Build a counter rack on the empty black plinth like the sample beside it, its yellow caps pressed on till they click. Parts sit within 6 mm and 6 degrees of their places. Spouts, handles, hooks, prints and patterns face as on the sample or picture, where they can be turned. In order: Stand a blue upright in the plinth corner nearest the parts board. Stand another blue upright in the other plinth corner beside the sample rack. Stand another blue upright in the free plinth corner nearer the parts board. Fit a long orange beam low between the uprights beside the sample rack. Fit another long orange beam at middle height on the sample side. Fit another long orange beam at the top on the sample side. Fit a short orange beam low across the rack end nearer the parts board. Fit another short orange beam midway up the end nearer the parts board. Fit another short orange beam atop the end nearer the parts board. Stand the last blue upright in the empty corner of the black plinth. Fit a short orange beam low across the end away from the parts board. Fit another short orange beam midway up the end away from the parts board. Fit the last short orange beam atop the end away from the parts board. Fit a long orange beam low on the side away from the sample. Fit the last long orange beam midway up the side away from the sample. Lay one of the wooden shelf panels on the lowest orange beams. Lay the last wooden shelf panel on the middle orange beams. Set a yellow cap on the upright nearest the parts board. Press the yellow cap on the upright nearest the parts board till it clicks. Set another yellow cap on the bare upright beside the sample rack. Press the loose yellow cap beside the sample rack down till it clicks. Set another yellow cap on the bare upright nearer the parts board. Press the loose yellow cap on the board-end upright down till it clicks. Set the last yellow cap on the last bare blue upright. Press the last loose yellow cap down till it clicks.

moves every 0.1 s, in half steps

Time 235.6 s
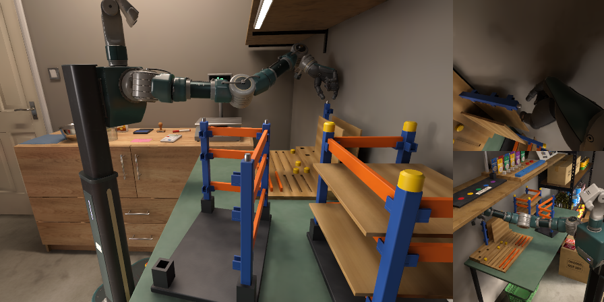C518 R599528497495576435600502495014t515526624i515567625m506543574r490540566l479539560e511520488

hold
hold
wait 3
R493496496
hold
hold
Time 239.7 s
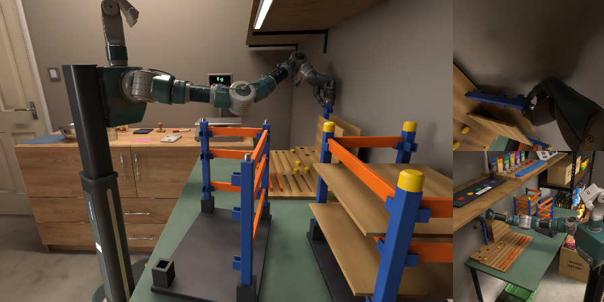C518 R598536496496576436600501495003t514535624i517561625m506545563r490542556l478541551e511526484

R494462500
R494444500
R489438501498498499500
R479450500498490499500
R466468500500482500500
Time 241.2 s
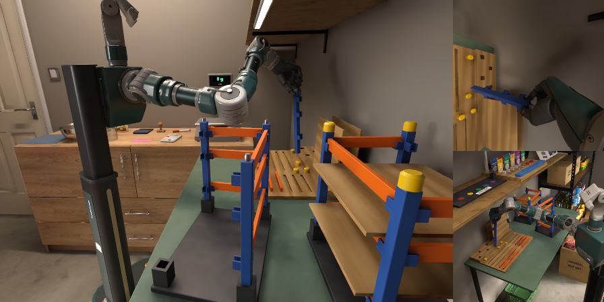C518 R566524496536578449579504562003t518535624i515561625m506544563r490543556l478541551e502526444

R429488499502468504500e466470433
R436482500502472504500
R433476500502474504500t502531485m500501500
R416466496500470506500
R398454496499464507500
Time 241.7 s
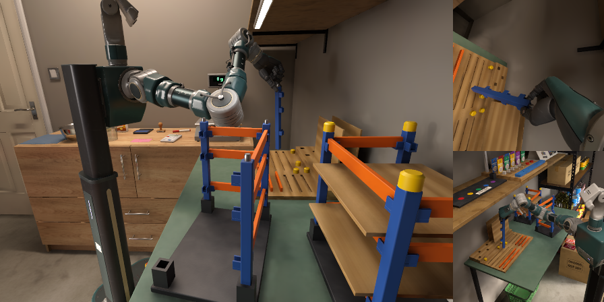C518 R547518497546580461559506581003t518535624i515561625m506545563r490543556l478541551e497529436

R391444498496460507500
R392438502496460507500
R397436506498460509500
R400434506498460509500
R401432504498460509500
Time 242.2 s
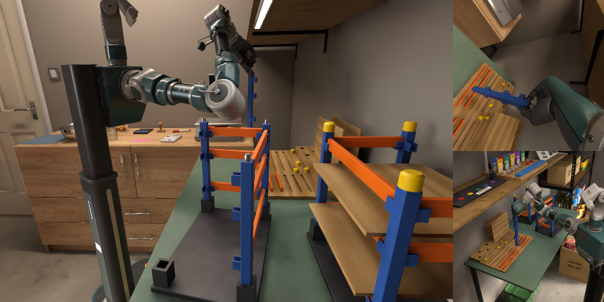C518 R521503498553582477526511596003t518535624i515561625m506545563r490543556l478541551e498522435

R399432500496460507500
R399434500496462507500
R405440500498464506500
R419448499498468506500
R439460497499476504500t501531485i506469485
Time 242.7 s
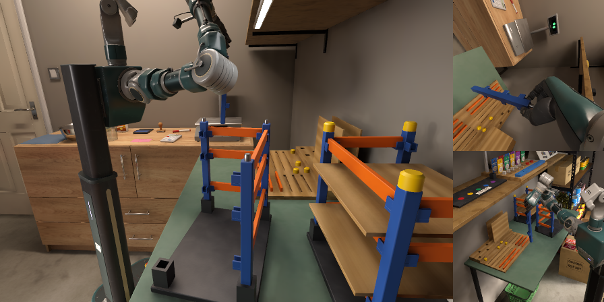C518 R499488499555583491494514599003t518535624i515561625m506545563r490543556l478541551e491502427

R459472499500484503500
R476484500500490503500
R489492501
hold
hold
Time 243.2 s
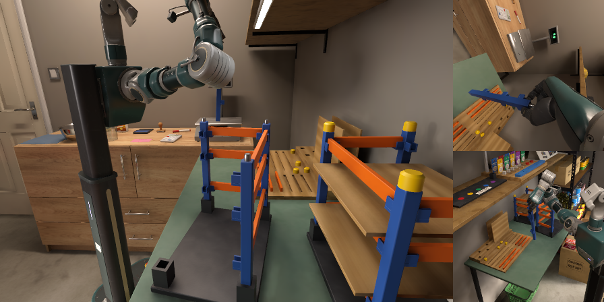C518 R495486499554584495488514598003t516535624i516562625m506545563r490543556l478541551e489498425

hold
hold
R497498503
hold
hold
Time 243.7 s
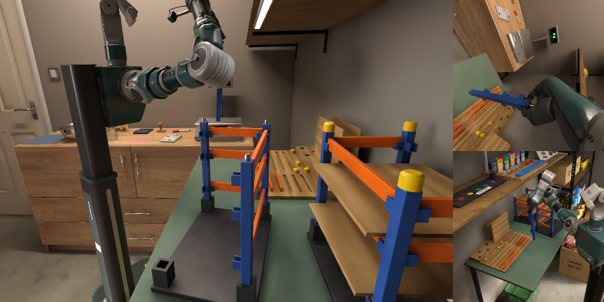C518 R495486499554584495488514598003t516535624i516562625m506545563r490543556l478541551e489498425

R499498502
hold
hold
B498499495
Ri506468484 B496498487
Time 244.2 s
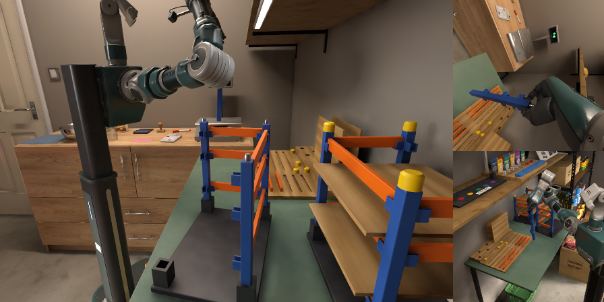C518 R495486499554584494488514598003t516535624i516562625m506545563r490543556l478541551e489498424

B492496475
B488494465
B484492455
R494498498 B481491446
B479491438
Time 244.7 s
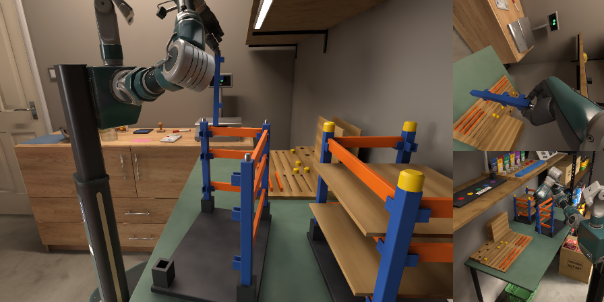C518 R492486473552584486503514599003t516535624i516562625m506545563r490543556l478541551e477498404

B476490432
B474489426
B473488421
B472488417
B471488416
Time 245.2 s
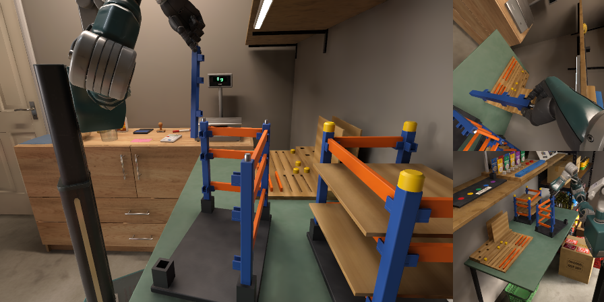C518 R477486431546584472530514594003t516535624i516562625m506545563r490543556l478541551e444498370

B470488416
B471488417
B472488419
B473489422
B475489427
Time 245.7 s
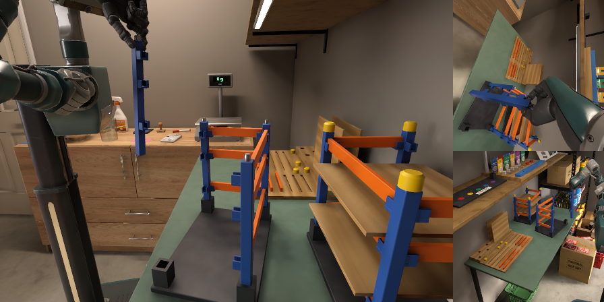C518 R448486392536584460556514581003t516535624i516562625m506545563r490543556l478541551e399498343

B477490434
B480491441
Rt502530486 B483492450
B486493459
B490495469
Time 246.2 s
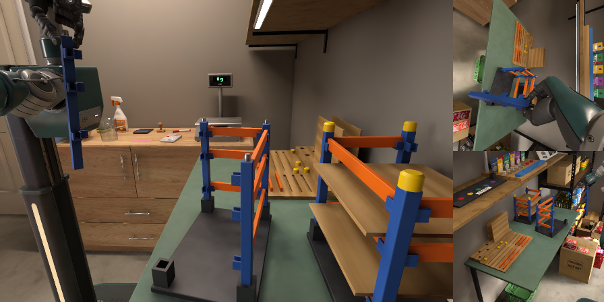C518 R425486373529584454571514569003t514535624i516562625m506545563r490543556l478541551e364498333

B493497479
B497498489
hold
hold
hold
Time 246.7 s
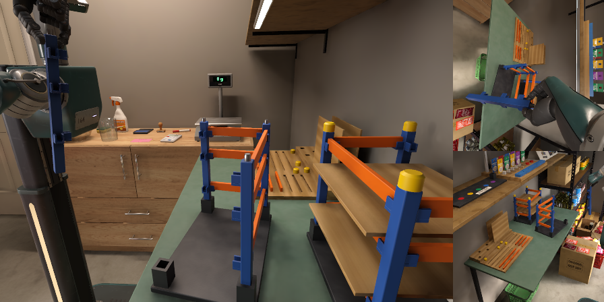C518 R421486370527584453573514567003t513535624i516562625m506545563r490543556l478541551e358498332

hold
hold
R506502500500498500500
R518510494499494502500
R539522489499488502500t505530486
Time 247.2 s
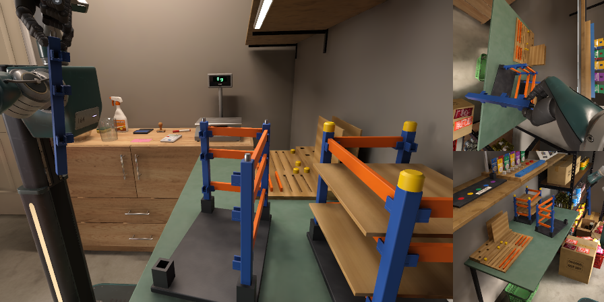C518 R424487369528584454571515569003t513535624i516562625m506545563r490543556l478541551e359499331

R555532482500482503500
R573540476500478503500
R583546471500476503500
R586548471499474502500
R587548470499472502500
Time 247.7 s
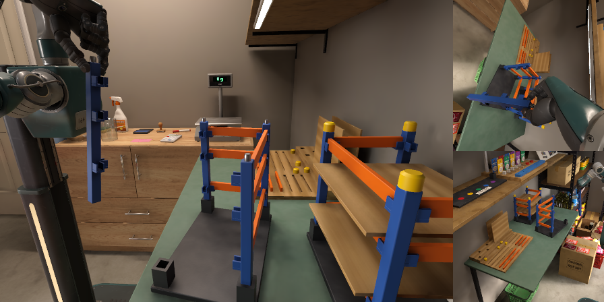C518 R444499361534585461554516582003t514535624i516562625m506545563r490543556l478541551e363505330

R589548471497472503500
R589548471497472503500
R586546471499474502500
R583544471500474500500t506530486
R575540475498476499500
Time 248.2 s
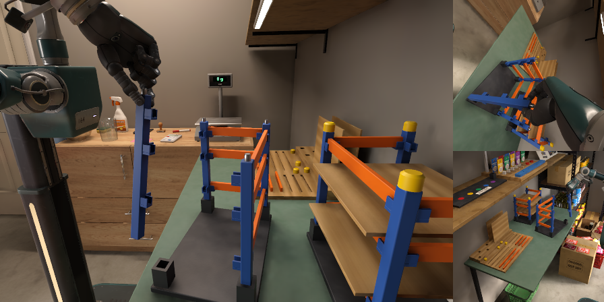C518 R467512353540586469533518593003t514535624i516562625m506545563r490543556l478541551e366491333

R562534480498480499500
R546530487498484499500
R532526491500488500500
R517520496
R507512501
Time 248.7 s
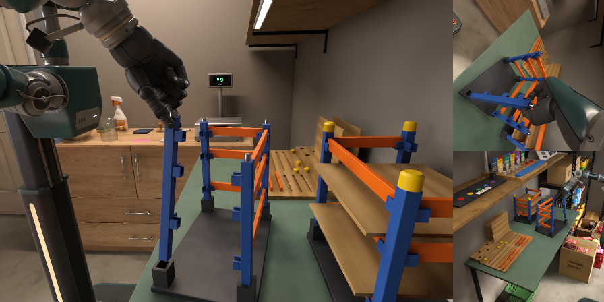C518 R478520350543586473523519595003t515535624i516562625m506545563r490543556l478541551e374485335

R499506504498500499500
hold
hold
hold
hold
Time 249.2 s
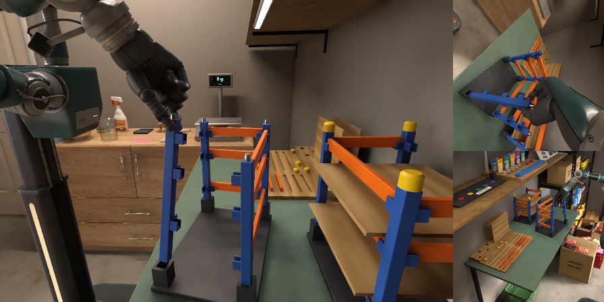C518 R478521350544586472523519595003t515535624i516562625m506545563r490543556l478541551e374485335

hold
hold
R499502502499498504500
R502506501499498507500
R503510500499498510500
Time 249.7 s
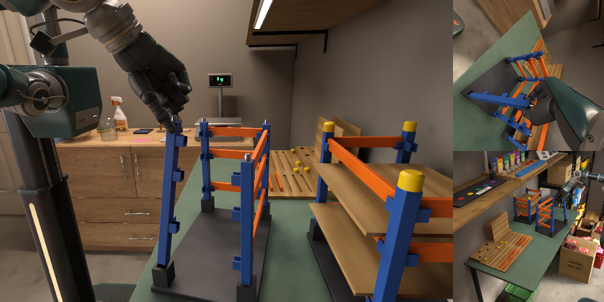C518 R478522349541587472522520596003t515535624i516562625m506545563r490543556l478541551e375484335

R503512500501498511500
R506510502
R509506508
R511502512
R512502513
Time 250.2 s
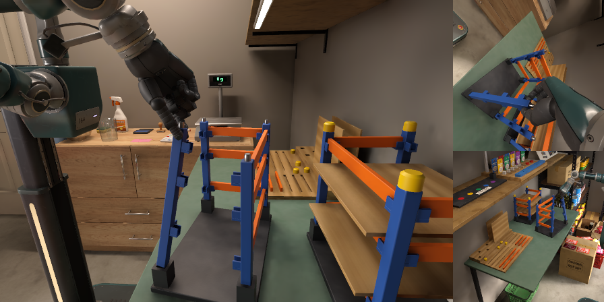C518 R481524350538589473520520596003t515535624i516561625m506545563r490543556l478541551e380481337

R509504511
R505504507
hold
R497500503
hold
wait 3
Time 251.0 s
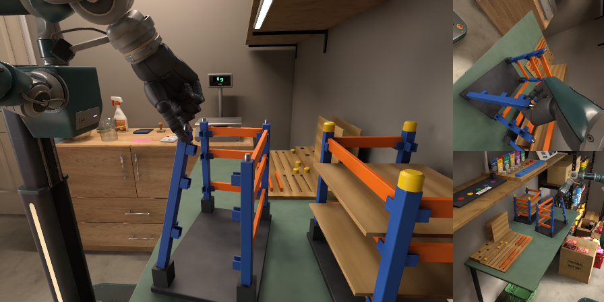C518 R482526351538589473520521596003t515535624i516561625m506545563r490543556l478541551e381480338

hold
R486496498502500494500
R475494492506500490500
R462494483509500484500
R456496478511500481500
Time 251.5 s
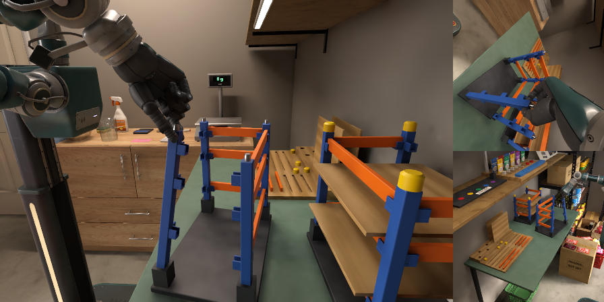C518 R477525348545586477522514597003t515535624i516562625m506545563r490543556l478541551e375488334

R453498478511500481500
R456502480510500482500
R465508485509500484500
R472514489508500488500
R481520494505500494500
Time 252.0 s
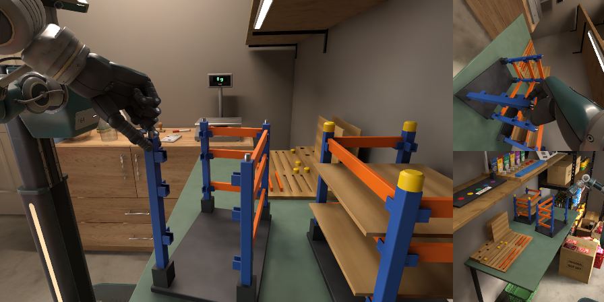C518 R469528343557581485523503597003t515535624i516561625m506545563r490543556l478541551e366519330

R489524498
R494524500
R497522503
R497516503
R497510503
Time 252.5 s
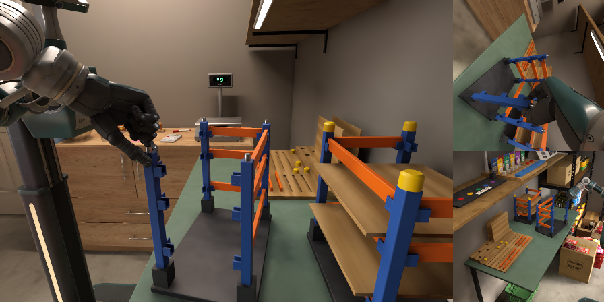C518 R468534343557581485523502597003t515535624i516562625m506545563r490543556l478541551e366528331

hold
hold
R497500503t503516495i503483494
Rt501500500i500499500
Rt500499500i500501500
Rt500499500i499502500
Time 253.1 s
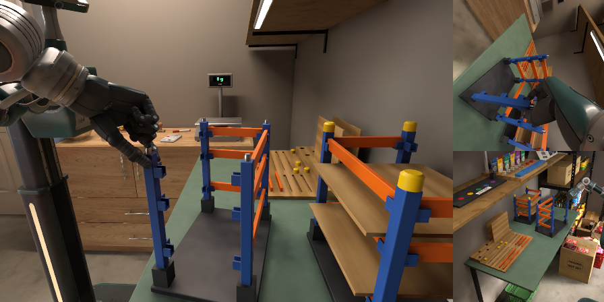C518 R468534343557581485523502597006t514533624i516563626m506545563r490543556l478541551e366528331

Rt501499500i500502500
Rt501498500i500502500
Rt501493500i500505500m500498503r500499502l500500502
Rm500499506r500498506l500499503
Ri499501500m500500506r500499505l501498506
Rm500500506
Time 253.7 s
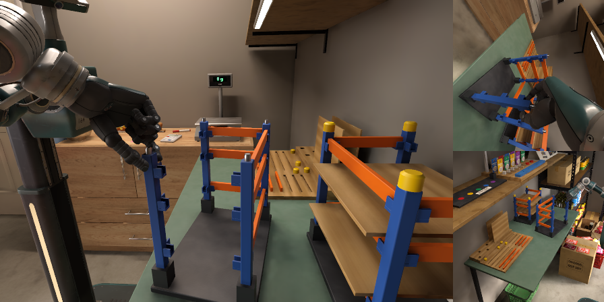C518 R468534343557581485523502597015t515526624i515569625m507544568r490541561l478540555e366528331

R497494503m500499505r500500502l500500503
R497484503498500499500r500500502l500500502
R499468502m500500502r500500502
R497454503m500500502r500500502
R497452503l501500501
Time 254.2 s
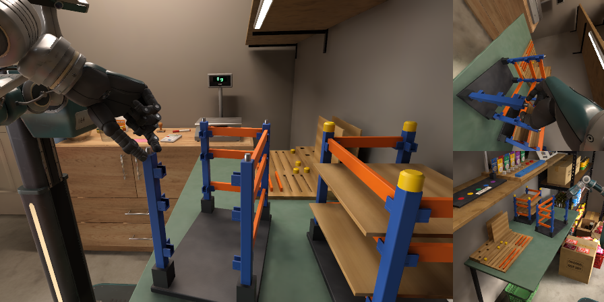C518 R468528343557580485522503597015t515526624i515568625m507543573r490541564l478539558e366524331

R497464503r500500501
R499480502r500499501
R499490502
Rr500499501
hold
